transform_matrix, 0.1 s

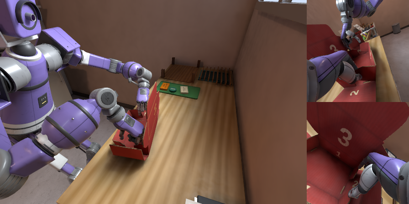R 529 -102 912, -16 0 -99, 99 0 -16, 52, tips 15 0 125, 15 91 126, 6 43 74, -10 40 66. L 498 109 874, -3 -27 -96, -26 93 -26, 0, tips 15 -40 124, 17 -52 125, 7 -44 63, -10 -43 56. Base. Camera 691 -450 1372, -16 79 -59, 98 19 -2
right matrix: 0.000 0.988 -0.156 0.529 1.000 0.000 0.002 -0.102 0.002 -0.156 -0.988 0.912; gripper: 0.052; thumb: 0.015 0.000 0.125; index: 0.015 0.091 0.126; middle: 0.006 0.043 0.074; ring: -0.010 0.040 0.066
left matrix: -0.966 -0.256 -0.035 0.498 -0.237 0.932 -0.274 0.109 0.103 -0.257 -0.961 0.874; gripper: 0.000; thumb: 0.015 -0.040 0.124; index: 0.017 -0.052 0.125; middle: 0.007 -0.044 0.063; ring: -0.010 -0.043 0.056
base: 0.000 0.000 0.000

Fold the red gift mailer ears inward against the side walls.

right matrix: -0.001 0.984 -0.178 0.527 1.000 0.000 -0.002 -0.102 -0.002 -0.178 -0.984 0.905; gripper: 0.053; thumb: 0.015 0.001 0.125; index: 0.015 0.094 0.126
left matrix: -0.966 -0.257 -0.034 0.507 -0.238 0.932 -0.275 0.109 0.103 -0.257 -0.961 0.863; thumb: 0.019 -0.070 0.109; index: 0.022 -0.024 0.110; middle: 0.007 -0.045 0.063; ring: -0.010 -0.042 0.056
